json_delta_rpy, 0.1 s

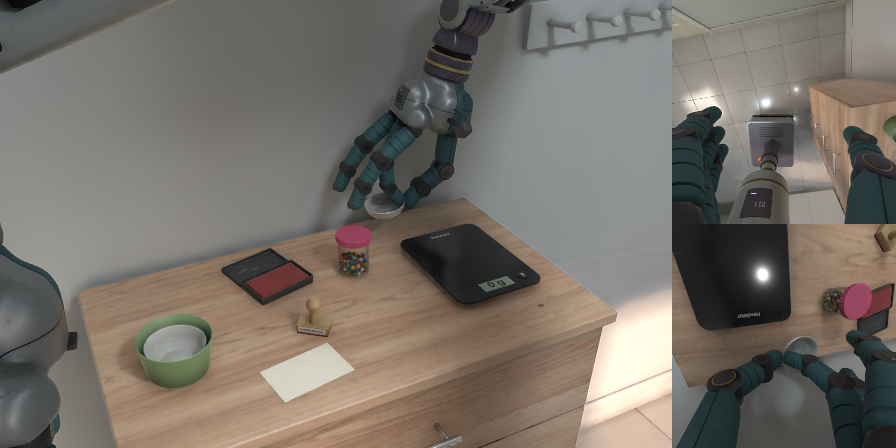R 155 -891 86, 29 2 -96, 95 11 29, 0, tips 0 -16 233, 37 116 235, 0 11 231, -37 116 235. L 717 -141 272, 0 0 -100, 0 -100 0, 202, tips 0 120 232, 37 -117 234, 0 -117 234, -37 -117 234. Camera 581 229 713, -22 -84 -50, -97 26 -1

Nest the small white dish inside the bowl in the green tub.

{"right": {"position": {"x": -0.1, "y": -0.2, "z": 1.4}}, "left": {"position": {"x": 0.0, "y": -0.6, "z": -0.1}}}
